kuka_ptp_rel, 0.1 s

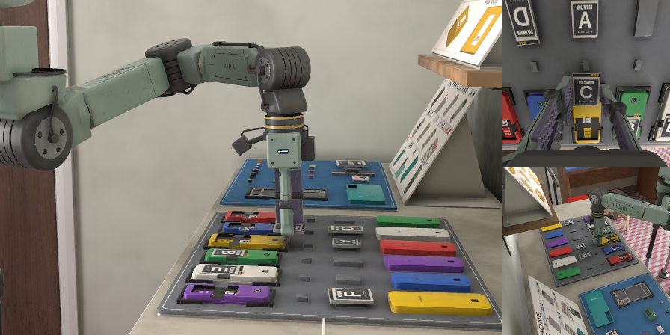R joints -56 105 81 118 -105 -89 -54, 653 -40 54, 5 -1 -100, -16 -99 0, 37. Torso joints 589. Base. Camera 551 -1239 369, 3 98 -19, 100 -3 1

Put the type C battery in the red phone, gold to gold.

PTP_REL {A1 -3.55, A2 -0.72, A3 -0.73, A4 1.26, A5 -0.34, A6 -0.81, A7 2.08}
GRIP(34.6)
